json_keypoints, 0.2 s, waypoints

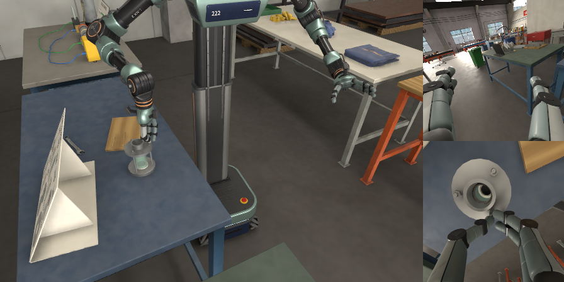R 313 -417 138, 0 0 -100, -83 56 0, 0, tips 0 -7 144, 12 7 146, -12 10 146. L 467 381 248, 91 -40 -7, -41 -87 -28, 126, tips 0 75 145, 12 -74 147, -12 -74 147. Base. Camera 1243 -519 808, -75 29 -60, 36 93 0
{"right": {"points": [312.9, -416.7, 257.7, 321.5, -422.5, 137.7, 304.9, -411.4, 137.6], "thumb": [0.0, -7.0, 144.1], "index": [11.5, 6.8, 145.6], "middle": [-11.5, 9.8, 146.2]}, "left": {"points": [357.6, 429.0, 256.2, 437.5, 317.1, 227.4, 496.7, 444.3, 268.0], "thumb": [0.0, 75.1, 145.4], "index": [11.5, -74.1, 146.5], "middle": [-11.5, -74.1, 146.5]}, "base": [0.0, 0.0, 0.000]}

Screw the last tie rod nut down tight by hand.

{"right": {"points": [312.0, -416.1, 259.5, 325.1, -419.3, 139.5, 298.9, -413.2, 139.5], "thumb": [0.0, -12.3, 146.1], "index": [11.5, 10.5, 147.0], "middle": [-11.5, 10.0, 146.3]}, "left": {"points": [357.7, 428.9, 256.2, 437.6, 316.9, 227.4, 496.9, 444.2, 267.9]}, "base": [0.1, 0.0, 0.001]}
